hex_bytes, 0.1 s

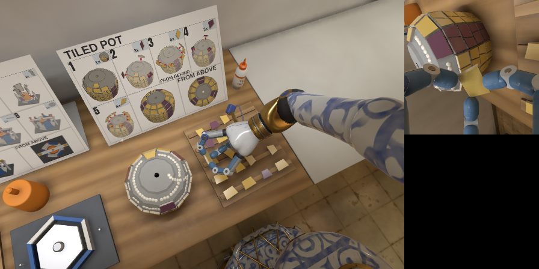R 46 604 196, -72 63 -30, 69 59 -42, 30, tips 0 -25 133, 19 11 133, -18 10 132. Base. Camera 713, 5 91 40, 100 -5 0

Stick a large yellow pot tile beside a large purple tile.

7AF7CB85A84B7A18D6E49800800800800800800800800800800800800
